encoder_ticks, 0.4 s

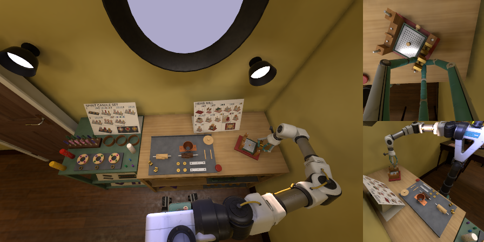R joints 61 84 -81 65 -83 69 -75, 429 -670 125, 4 1 -100, -59 -81 -3, 13, tips 0 -26 199, 6 4 199, -5 4 198. Torso joints 522. Base. Camera 44 -20 1184, 54 -4 -84, -8 -100 -1
2747,3003,1127,2787,1104,2832,1198,13,0,-26,199,6,4,199,-5,4,198,522,0,0,2048

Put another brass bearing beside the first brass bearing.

2731,3000,1121,2784,1116,2811,1194,0,0,-12,196,2,-6,196,0,-5,195,522,0,0,2048
